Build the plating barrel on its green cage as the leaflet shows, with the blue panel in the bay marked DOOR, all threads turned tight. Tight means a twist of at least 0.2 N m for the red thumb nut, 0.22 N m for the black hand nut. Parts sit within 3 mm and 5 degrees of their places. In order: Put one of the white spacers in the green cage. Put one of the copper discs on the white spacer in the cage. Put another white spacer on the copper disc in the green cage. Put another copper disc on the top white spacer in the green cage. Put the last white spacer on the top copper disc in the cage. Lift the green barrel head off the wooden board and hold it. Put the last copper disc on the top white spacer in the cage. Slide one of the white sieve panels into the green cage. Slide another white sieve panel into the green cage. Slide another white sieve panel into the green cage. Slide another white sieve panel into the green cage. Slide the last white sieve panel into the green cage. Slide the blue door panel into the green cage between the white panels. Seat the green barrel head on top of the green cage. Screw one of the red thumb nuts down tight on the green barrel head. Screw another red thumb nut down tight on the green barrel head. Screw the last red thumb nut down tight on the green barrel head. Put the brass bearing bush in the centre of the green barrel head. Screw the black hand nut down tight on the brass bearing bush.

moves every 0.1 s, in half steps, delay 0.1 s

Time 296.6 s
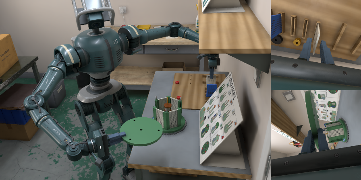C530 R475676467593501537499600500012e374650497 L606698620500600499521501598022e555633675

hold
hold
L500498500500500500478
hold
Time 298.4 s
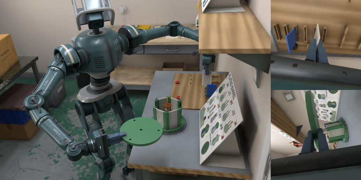C530 R475676467593501537499600500012e374650497 L595687611501600499541500591003e555632675

L436472447501536502500
L435474449501536502500
L434474448498536501500
L436472447498536501500
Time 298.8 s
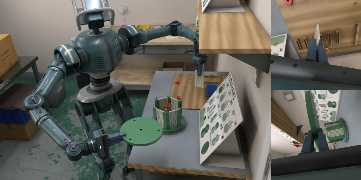C530 R475676467593501537499600500012e374650497 L581681599501600500564500577003e557630671

L438474446500534500500
L441474443500534500500
L446472440501536502500e516486445
L453472435501536502500e515484439
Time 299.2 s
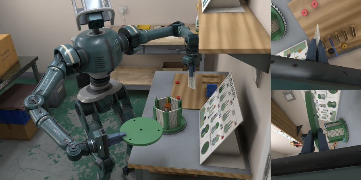C530 R475676467593501537499600500012e374650497 L567675587501600499582500557003e560629663

L458472431500534500500e513484434
L460474428500534500500e510484426
L464472426500536500500
L465472424498536501500
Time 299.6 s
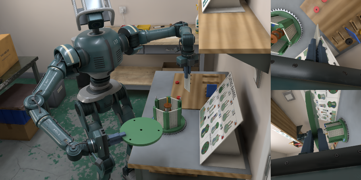C530 R475676467593501537499600500012e374650497 L558669571500600500594500533003e563625648

L467472423498536501500
L468472425500534500500
L470474430500534500500
L470478435500536500500
